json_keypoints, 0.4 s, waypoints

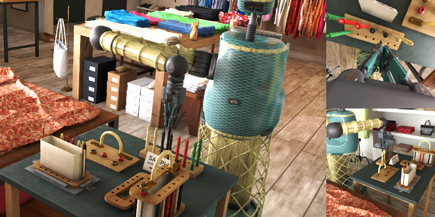R 596 -176 168, 0 0 -100, -20 -98 0, 5. Base. Camera 2037 277 801, -88 -30 -36, -36 93 10
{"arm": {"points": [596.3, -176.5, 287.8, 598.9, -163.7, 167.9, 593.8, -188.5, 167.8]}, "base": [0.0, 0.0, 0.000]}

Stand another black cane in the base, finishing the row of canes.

{"arm": {"points": [616.9, -202.2, 399.8, 619.1, -192.2, 279.8, 615.0, -211.8, 279.8]}}
